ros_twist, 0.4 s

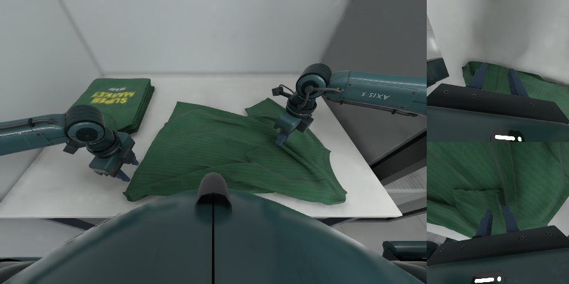R 437 -229 869, 0 0 -100, 66 -75 0, 25. L 340 259 835, 2 -1 -100, 98 -18 2, 46. Base. Head 0 52. Camera 104 0 1278, 62 0 -79, 0 -100 0

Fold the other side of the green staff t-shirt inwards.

right_twist: {linear: {x: -0.003, y: 0.000, z: -0.054}, angular: {x: -0.01, y: 0.00, z: 0.03}}
right_gripper: {position: 0.025}
left_twist: {linear: {x: 0.000, y: -0.001, z: -0.034}, angular: {x: 0.00, y: -0.02, z: -0.03}}
left_gripper: {position: 0.046}
cmd_vel: {linear: {x: 0.000, y: 0.000}, angular: {z: 0.000}}
head: {pan: 0.00, tilt: 0.00}
